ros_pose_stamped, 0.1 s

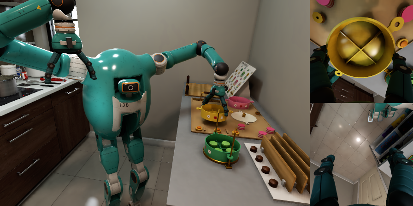R 288 -301 357, 0 0 -100, 0 100 0, 126, tips 0 -75 146, 12 74 147, -12 74 147. L 336 439 97, 0 -2 -100, 100 -3 0, 126, tips 0 80 142, 12 -82 142, -12 -82 142. Base. Camera 984 -420 519, -77 52 -36, 55 83 3
right_pose: {position: {x: 0.2880, y: -0.3007, z: 0.3570}, orientation: {x: 0.000, y: -1.000, z: 0.002, w: 0.001}}
right_gripper: {position: 0.1261}
right_thumb: {thumb_x: 0.0000, thumb_y: -0.0749, thumb_z: 0.1456}
right_index: {index_x: 0.0115, index_y: 0.0736, index_z: 0.1467}
right_middle: {middle_x: -0.0115, middle_y: 0.0736, middle_z: 0.1467}
left_pose: {position: {x: 0.3363, y: 0.4385, z: 0.0972}, orientation: {x: 0.719, y: 0.695, z: -0.006, w: 0.005}}
left_gripper: {position: 0.1261}
left_thumb: {thumb_x: 0.0000, thumb_y: 0.0800, thumb_z: 0.1422}
left_index: {index_x: 0.0115, index_y: -0.0816, index_z: 0.1421}
left_middle: {middle_x: -0.0115, middle_y: -0.0817, middle_z: 0.1416}
base: {forward: 0.0000, left: 0.0000, turn_left: 0.000}

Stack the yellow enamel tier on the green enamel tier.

right_pose: {position: {x: 0.2885, y: -0.3009, z: 0.3565}, orientation: {x: 0.000, y: -1.000, z: 0.002, w: 0.001}}
left_pose: {position: {x: 0.3529, y: 0.4333, z: 0.1405}, orientation: {x: 0.765, y: 0.644, z: -0.003, w: 0.002}}
left_thumb: {thumb_x: 0.0000, thumb_y: 0.0528, thumb_z: 0.1499}
left_index: {index_x: 0.0115, index_y: -0.0574, index_z: 0.1502}
left_middle: {middle_x: -0.0115, middle_y: -0.0631, middle_z: 0.1479}
base: {forward: 0.0000, left: -0.0001, turn_left: 0.000}
